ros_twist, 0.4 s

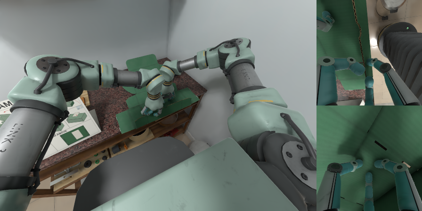R 523 -281 835, 2 0 -100, -99 -13 -2, 32, tips 0 -26 144, 20 12 144, -20 10 144. L 410 -153 887, 0 0 -100, -89 -46 0, 9, tips 0 0 146, 17 -9 108, -16 -9 108. Base. Head -24 51. Camera 93 -32 1392, 57 -25 -78, -41 -91 0

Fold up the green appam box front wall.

right_twist: {linear: {x: -0.001, y: 0.000, z: 0.001}, angular: {x: 0.00, y: 0.00, z: 0.00}}
right_gripper: {position: 0.047}
right_thumb: {thumb_x: 0.000, thumb_y: -0.005, thumb_z: 0.000}
right_index: {index_x: 0.004, index_y: 0.004, index_z: 0.001}
right_middle: {middle_x: 0.000, middle_y: 0.000, middle_z: 0.000}
left_twist: {linear: {x: 0.049, y: 0.006, z: -0.081}, angular: {x: 0.00, y: 0.00, z: 0.00}}
left_gripper: {position: 0.013}
left_thumb: {thumb_x: 0.000, thumb_y: -0.003, thumb_z: -0.002}
left_index: {index_x: 0.000, index_y: 0.000, index_z: 0.000}
left_middle: {middle_x: 0.000, middle_y: 0.000, middle_z: 0.000}
cmd_vel: {linear: {x: 0.000, y: 0.000}, angular: {z: 0.000}}
head: {pan: 0.00, tilt: 0.00}
